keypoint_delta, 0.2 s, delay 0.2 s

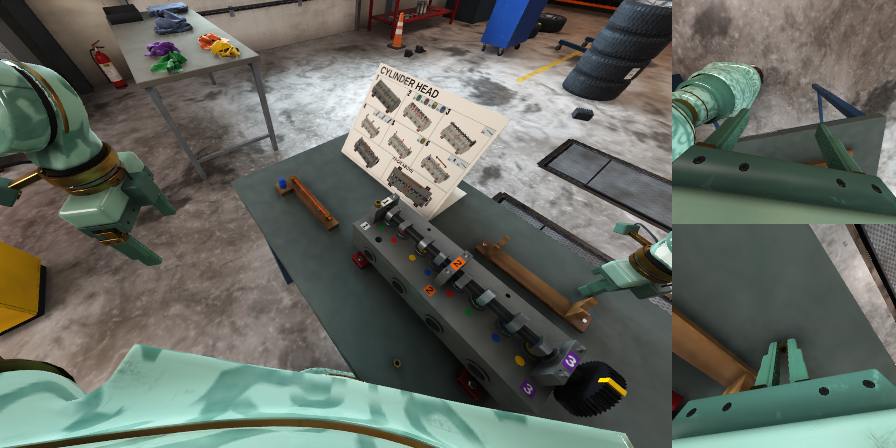R 595 513 186, 0 100 0, 99 0 13, 12. L -298 312 213, 0 100 0, -19 0 98, 92. Base. Camera 528, 0 80 59, 100 0 0

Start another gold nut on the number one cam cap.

R497483500512501502488501499 B500500500
